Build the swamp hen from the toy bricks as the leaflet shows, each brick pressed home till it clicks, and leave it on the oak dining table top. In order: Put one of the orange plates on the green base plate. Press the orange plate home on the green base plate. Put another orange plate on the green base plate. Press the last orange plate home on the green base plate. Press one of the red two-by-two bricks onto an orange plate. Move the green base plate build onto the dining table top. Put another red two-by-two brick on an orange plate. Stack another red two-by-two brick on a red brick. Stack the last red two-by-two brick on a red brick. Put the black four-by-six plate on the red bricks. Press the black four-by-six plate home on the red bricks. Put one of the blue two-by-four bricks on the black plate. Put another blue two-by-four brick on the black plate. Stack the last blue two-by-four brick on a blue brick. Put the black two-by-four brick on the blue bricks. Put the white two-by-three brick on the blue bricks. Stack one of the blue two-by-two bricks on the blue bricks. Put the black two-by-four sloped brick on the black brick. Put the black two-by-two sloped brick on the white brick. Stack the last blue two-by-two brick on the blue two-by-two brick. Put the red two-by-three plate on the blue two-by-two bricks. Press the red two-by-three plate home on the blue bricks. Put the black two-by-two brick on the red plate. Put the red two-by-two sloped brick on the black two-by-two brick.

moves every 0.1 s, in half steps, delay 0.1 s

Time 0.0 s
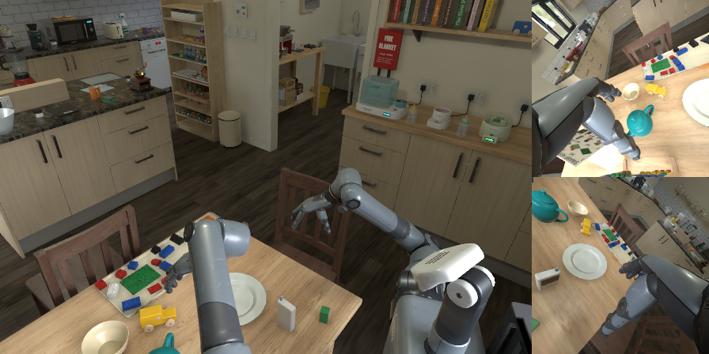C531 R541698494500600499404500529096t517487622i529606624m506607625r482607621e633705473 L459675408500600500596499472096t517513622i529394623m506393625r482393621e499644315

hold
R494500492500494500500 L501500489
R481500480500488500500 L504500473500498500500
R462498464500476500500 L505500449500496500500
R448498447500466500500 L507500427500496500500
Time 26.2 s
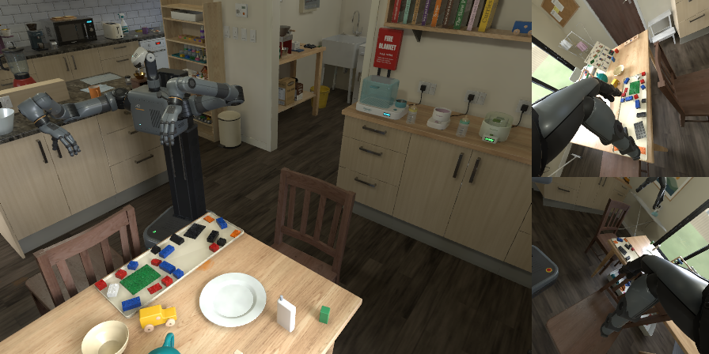C531 R271690620500600500597500478096t517487622i529606623m506607625r482607621e238677702 L398668612500600500514500599096t517513622i529394623m506393625r482393621e462649695

R503500497 L502502499 B521501539
B524501546
L503500500 B528501551
B530501556
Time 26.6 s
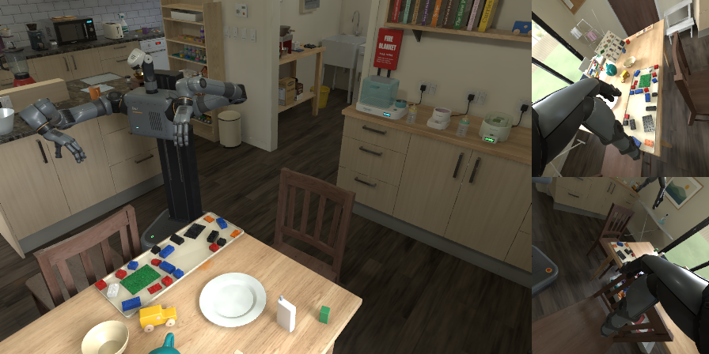C531 R285690602500600500600500491096t517487622i529606623m506607625r482607621e242677679 L412668611500600500501500600096t517513622i529394623m506393625r482393621e465649701

R500502497 B532502563
B535502570
B537502573
B538502576
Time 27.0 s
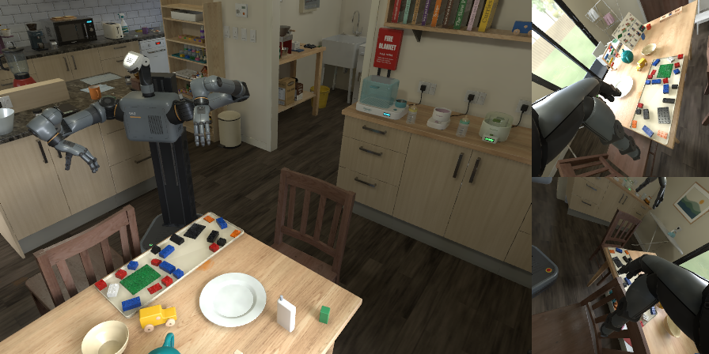C531 R310690578500600500600500510096t517487622i529606623m506607625r482607621e253677645 L433668611500600500482500598096t517513622i529394623m506393625r482393621e467649710

R502500499 L503500500 B539503580
B540503582
B541503582
B541503581
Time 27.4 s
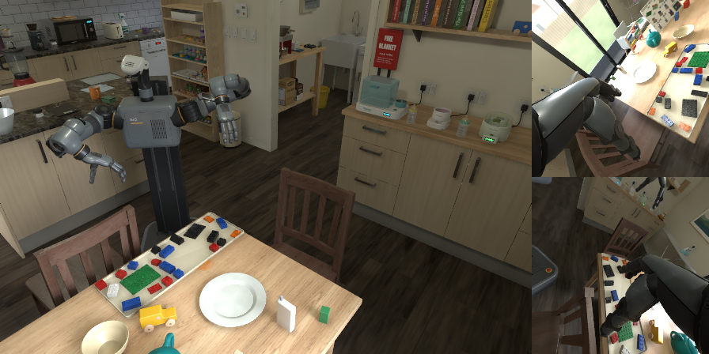C531 R348691556500600500594500533096t517487622i529606623m506607625r482607621e276677608 L459668618500600500459500591096t517513622i529394623m506393625r482393621e468649722

B540503582
B539503581
L500500503 B539503579
B538503576
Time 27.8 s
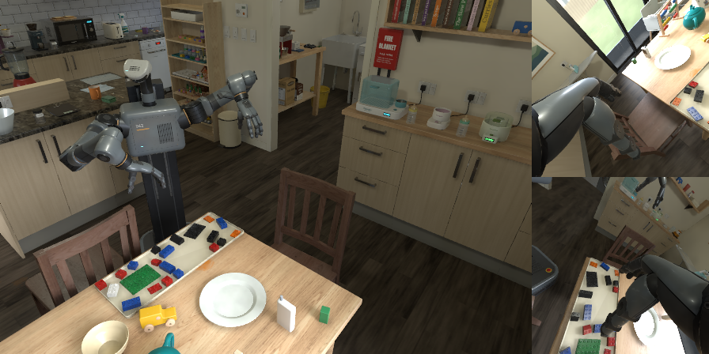C531 R390691543500600500583500556096t517487622i529606623m506607625r482607621e308677576 L483668631500600500437500578096t517513622i529394623m506393625r482393621e466649734

B536503573
B533503568
B531503562
B528502555
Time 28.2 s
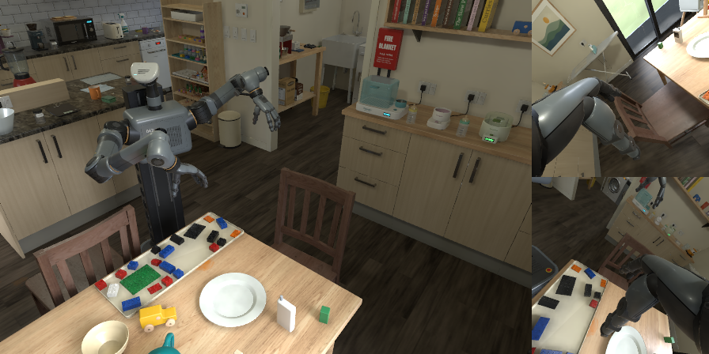C531 R431691542499600500568500573096t517487622i529606623m506607625r482607621e343677555 L501668648500600500421500562096t517513622i529394623m506393625r482393621e461649745

B525502548
L499498498 B522502542
B519502536
R497498500 L497500500 B516501529
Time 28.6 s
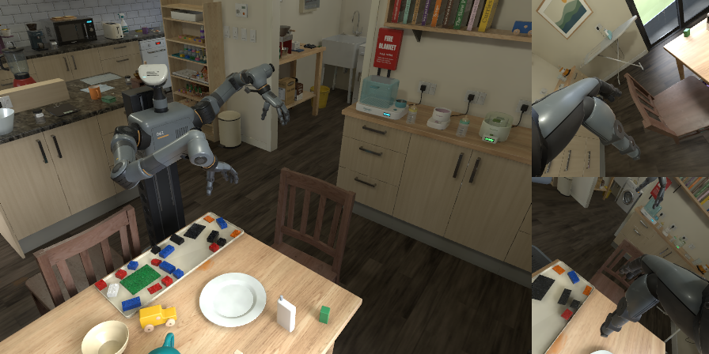C531 R459691547499600500556500583096t517487622i529606623m506607625r482607621e371677545 L512668663500600500412500548096t517513622i529394623m506393625r482393621e456649752

L497500500 B512501521
R494498499 B508501515
L497498497 B504501508
hold
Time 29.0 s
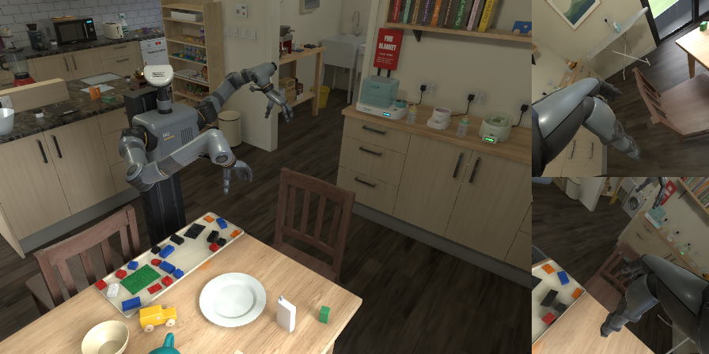C531 R472690549499600500550500587096t517487622i529606623m506607625r482607621e384677542 L516669669500600500409500542096t517513622i529394623m506393625r482393621e455649754

R497500500
hold
hold
hold
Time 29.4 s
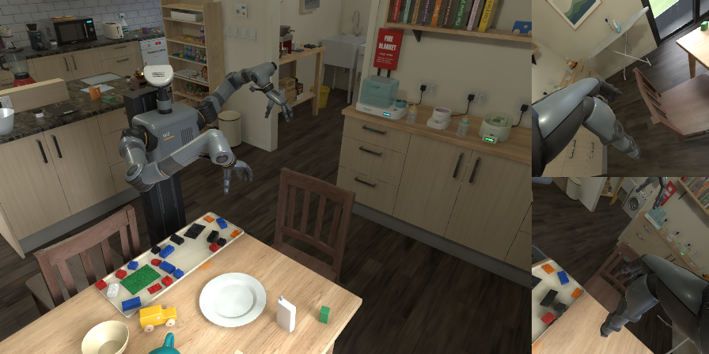C531 R472690549500600500549500587096t517487622i529606623m506607625r482607621e384677542 L516668669500600500409500542096t517513622i529394623m506393625r482393621e455649754

hold
hold
hold
hold
